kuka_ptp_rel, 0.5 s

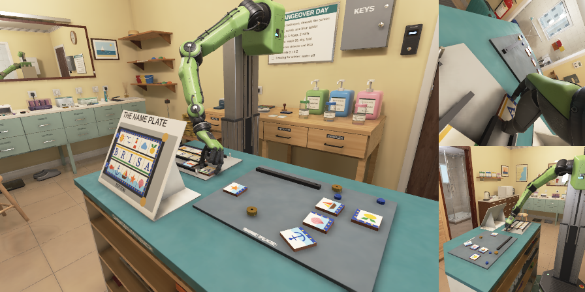R joints -41 54 67 6 37, 205 -603 20, 2 -35 -94, 100 7 -1, 35, tips 13 11 125, 15 78 125, 6 43 68, -10 40 61. Torso joints 932. Base. Camera 770 -1143 367, -65 69 -32, 73 68 -3

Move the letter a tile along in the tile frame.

PTP_REL {A1 -1.91, A2 1.96, A3 1.72, A4 -0.43, A5 2.36}
GRIP(18.8)
SET_middle({middle_x 0.0, middle_y 1.1, middle_z -4.4})
SET_ring({ring_x 0.0, ring_y 1.0, ring_z -3.7})
